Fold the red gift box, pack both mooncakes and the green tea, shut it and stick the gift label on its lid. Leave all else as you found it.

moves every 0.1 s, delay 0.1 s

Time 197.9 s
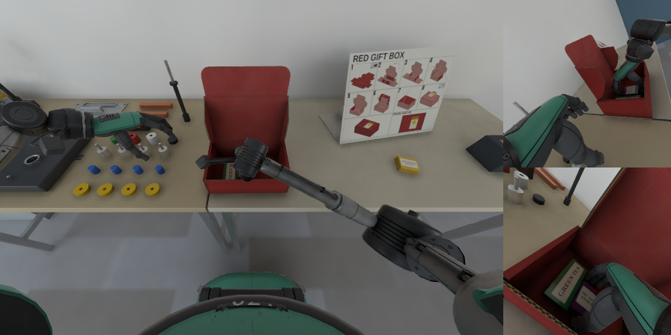C553 R491611329500600500490500599072t516503625i521590625m504590625r488591622l472593608e570584272 L431582333534593512429534438080t515501625i521406625m504406625r488406622l472404607e378563234 E500545

R501487499t499497500i500503500m500503500r500503500l500502499
R501473498t499494500i500506500m500507500r500506500l500505498e499492509
R501461497m500506500e497488513
R502457495t500497500
R502457486
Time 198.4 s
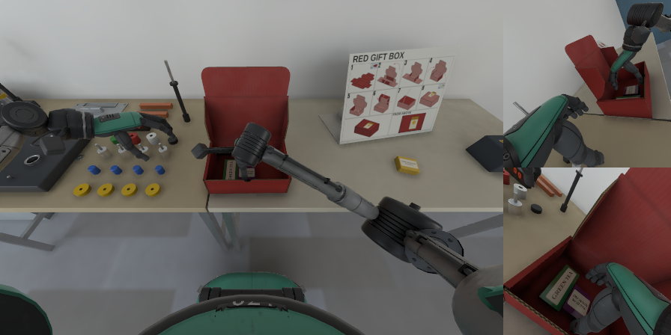C553 R492597328500600501490499599084t515497625i522596625m504596625r488597622l472597606e569580277 L431583333534593512429534438080t515501625i521406625m504406625r488406622l472404607e378563234 E500545

R503462477
R506475476
R510487480499501499500
R523496487499502499500
R536499494500503500500
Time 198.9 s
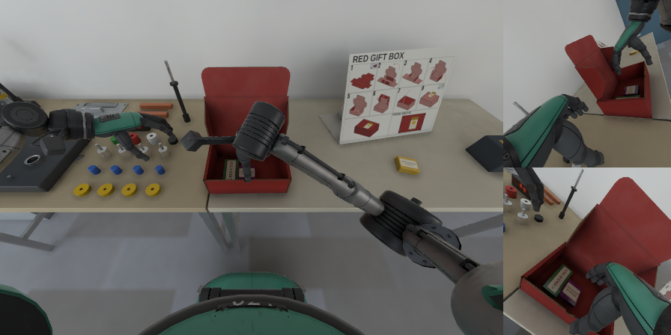C553 R497586318500600500491500600084t515497625i522596625m504596625r488597622l472598606e571579277 L431583333535593512429534438080t515501625i521406625m504406625r488406622l472404607e378563235 E500545

R547501498500504500500e541499482
R553501499499504500500e545495478
R555501500499504500500e546493474
R555501500500505500500
R556501500500505500500
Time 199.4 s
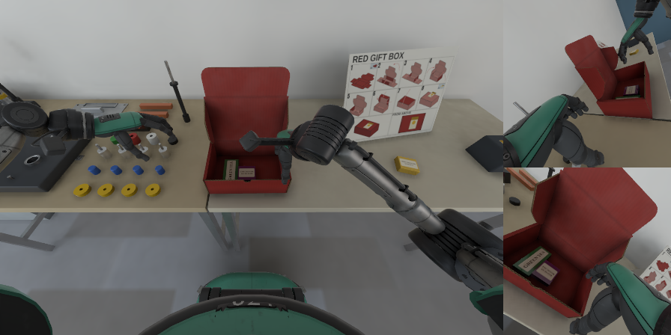C553 R524586318499600500498500600084t515497625i522596625m504596625r488597622l472598606e594577264 L431583333535593512429534438080t515501625i521406625m504406625r488406622l472404607e378563234 E500545

R556500500500505499500
R554501501500505499500
R552501502500504500500
R552501503500504500500e536467462
R552502504500505500500e532462464
